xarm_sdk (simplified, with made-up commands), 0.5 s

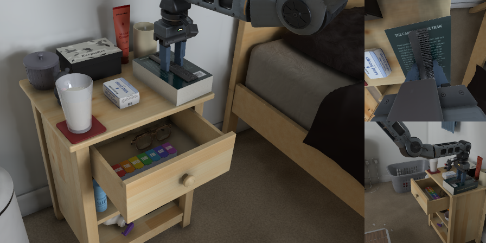R 883 15 644, 0 0 -100, 14 -99 0, 39. Camera 105 528 1138, 65 -47 -60, -55 -83 6
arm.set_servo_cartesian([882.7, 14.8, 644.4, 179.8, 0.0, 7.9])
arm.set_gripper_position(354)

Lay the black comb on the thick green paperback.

arm.set_servo_cartesian([882.5, 14.5, 644.1, 179.8, 0.1, 7.9])
arm.set_gripper_position(490)
